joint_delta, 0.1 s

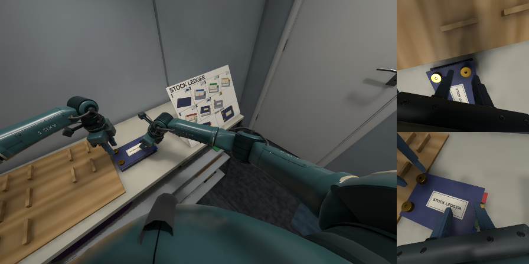R joints 60 0 -72 61 -122 49 -5, 570 143 42, 33 56 -76, 86 -50 0, 44. L joints 74 43 -81 78 -101 86 127, 539 270 71, 0 1 -100, 100 3 0, 38. Torso joints 390. Base. Camera 109 -18 521, 70 -15 -70, -21 -98 0

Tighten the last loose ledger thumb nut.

R499499499496501500498500 L489493519483491508776500 B500500500
